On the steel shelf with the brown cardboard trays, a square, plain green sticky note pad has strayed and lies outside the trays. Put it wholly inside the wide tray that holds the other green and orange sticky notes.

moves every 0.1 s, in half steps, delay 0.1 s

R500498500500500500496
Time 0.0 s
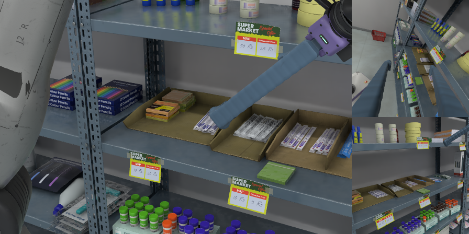C524 R537596504466563570572469562190e480475421

R503504503498498496500
R505512507495494491488
R510524513491490482500
R517538520489486473487
R520552522487482466500
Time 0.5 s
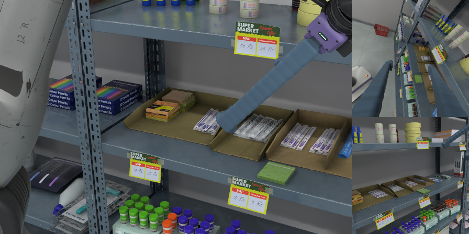C524 R539601506469569565565465568171e479475423

R525560526484480460487
R525562529482478459500
R527560530481478458489
R528558529482478459500
R525554529484478460488
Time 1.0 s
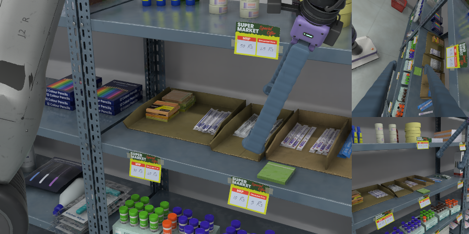C524 R546618514484586548534459585140e474473432

R524554531484476460500
R525554532485476462497
R524554533485476462500
R524554533487474460500
R523554538487470460500
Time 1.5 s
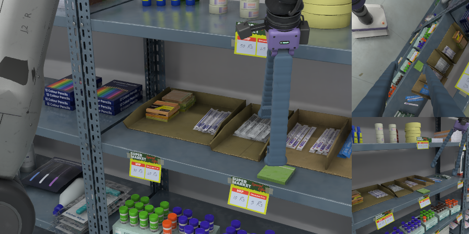C524 R553633523507594534498466594125e469473441

R523556541486468457500
R523552541489468460500
R516540537494470466500
R516534531496474471500
R513538534496472471500
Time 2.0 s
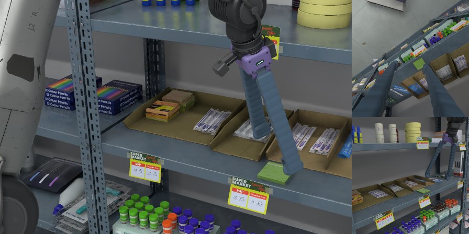C524 R558647534531590530461483591125e467475452

R509544549497462469500
R506546555500456472500
R505536544502464478500
R498524530504474485500
R497520526505478491500
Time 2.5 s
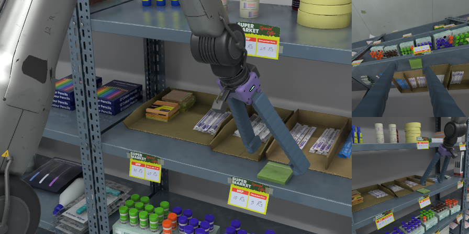C524 R560658546540582541431497573125e474481462

R499524526505476491500
R498524527506474492500
R497522526506474492500
R499518523507478495500
R498512514505484497500
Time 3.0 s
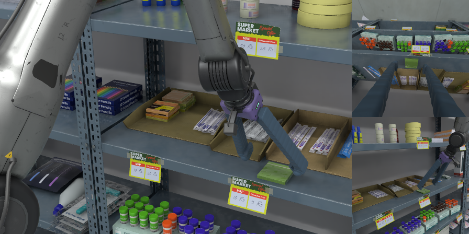C524 R559664554535577553416500555125e483486466

R499504504
hold
hold
hold
hold
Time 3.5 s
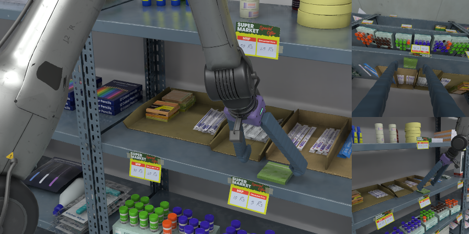C524 R559666555533576556414500551125e487489466

R501494498
hold
hold
hold
R505510507500500500497
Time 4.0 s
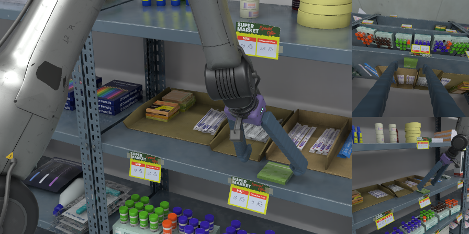C524 R559665555533576556414500551125e487488466

R509520511500500500483
R513528516
R511530517503500500490
R508528515
R507524511
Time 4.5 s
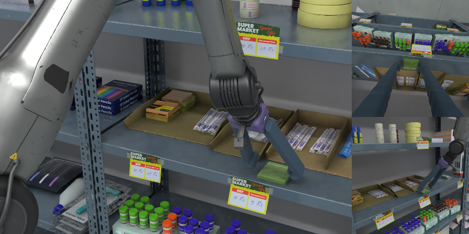C524 R562672559533575557414500551098e492493470

R506514508500500500500
R506510505
R503504503
hold
hold
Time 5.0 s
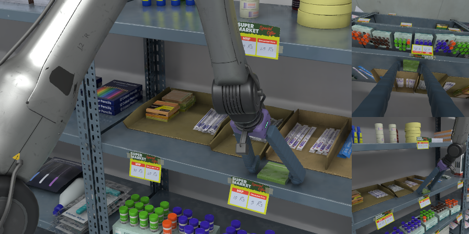C524 R563676561533575557414500551098e495497473

R500498500500500500476
hold
hold
hold
hold
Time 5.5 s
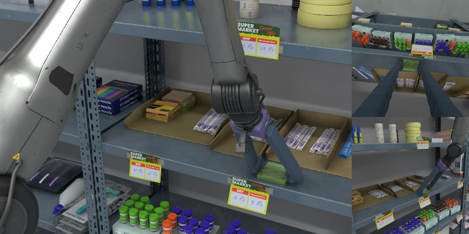C524 R563676561533576556414500551078e495497473

R500500500500500500495
hold
hold
R496482502
R488464508501500498500
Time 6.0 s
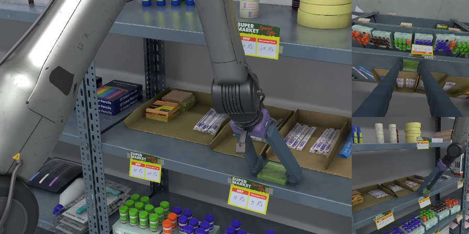C524 R563675561533576556414500551078e495497473

R468450520
R449450533
R431456544
R424464551500498500500
R420472555
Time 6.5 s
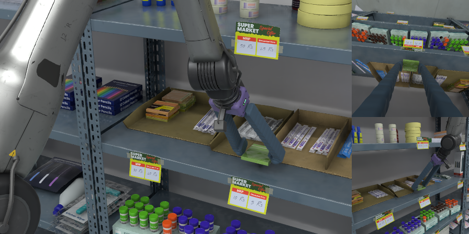C524 R550664569534575556414501551078e482489473

R417478558
R419484560502496501500
R420488561
R420492561502496504500
R419492562502496504500
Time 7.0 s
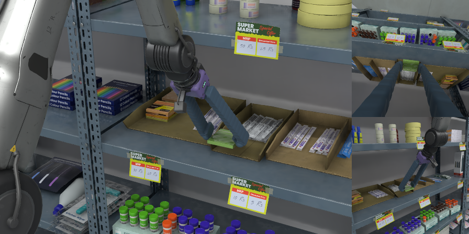C524 R528660585534575556413501550078e466486480

R419496565503494503500
R418500567
R421504569
R422506571502496501500
R427510575
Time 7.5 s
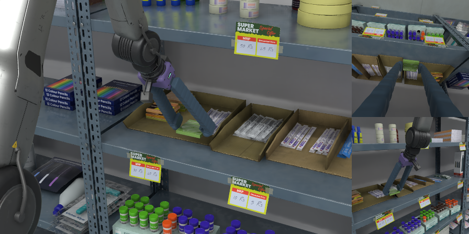C524 R506660603532575557412500548078e454488489

R433512574
R444514570
R456516565
R468516557
R479514547503498500500
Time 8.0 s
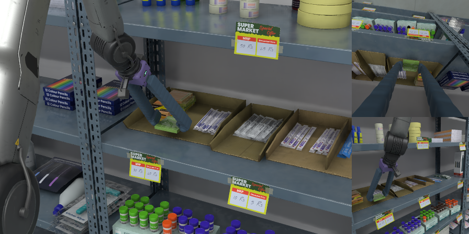C524 R490666622531576557412500547078e444495502

R488514537
R495510527
R500504513
hold
hold
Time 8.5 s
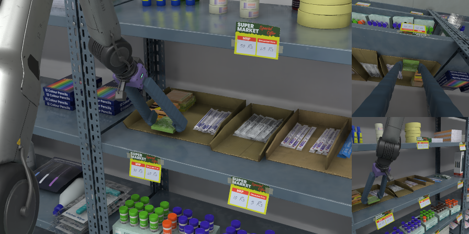C524 R487670630531575558412500547078e443500509

hold
R511502509
R520508520
R523514525497500500500
R519516521
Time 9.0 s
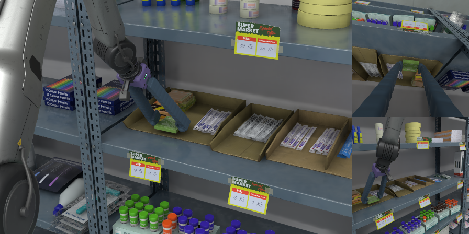C524 R490671633531576558412500547078e445502511

R511514515
R506510508503500500500
R502504501
hold
hold
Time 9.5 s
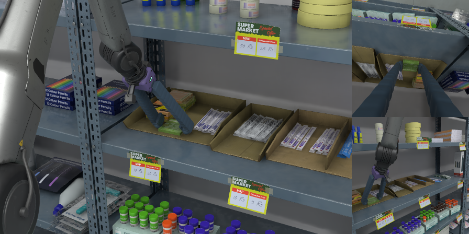C524 R493675636530576558412500547078e447506515

hold
hold
R501496498500500500515
hold
hold
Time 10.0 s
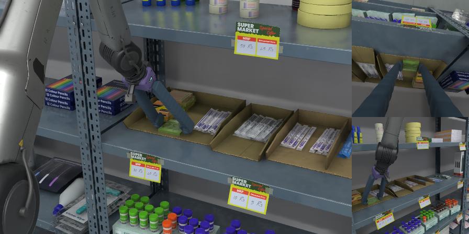C524 R493675636530576558412500547090e447506515

hold
R495490491
R488476480
R480462462
R469454443
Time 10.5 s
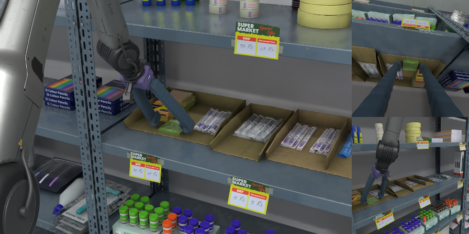C524 R491672633531575558412500547094e446504513

R463450429500500500517
R461448423
R462454418497502500532
R460458420
R464464428497500500516
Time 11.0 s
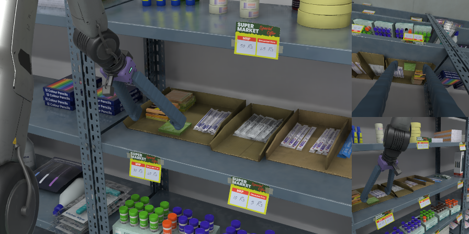C524 R480659613531575559412500547129e439490497

R470470436
R474476447497500500508
R479482459
R489488473
hold
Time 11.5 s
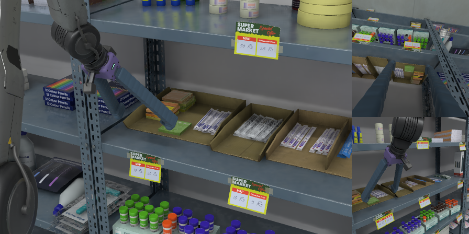C524 R473652599531575558412501547150e433481483

R500498497499500502500
R500498500
hold
hold
hold
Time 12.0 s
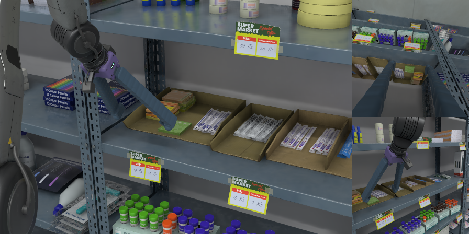C524 R473652598531576558412500547150e433480482

hold
R498496499
hold
hold
hold
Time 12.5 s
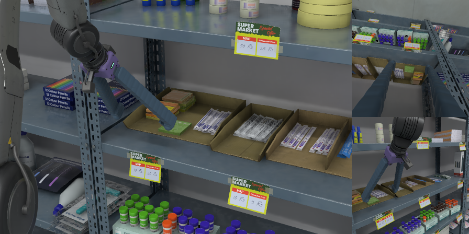C524 R472652598531576558412500547150e433480482

hold
hold
hold
hold
hold
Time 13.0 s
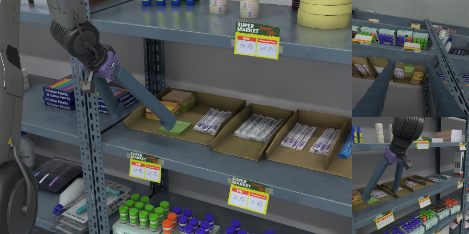C524 R472652598531576558412500547150e433480482

done
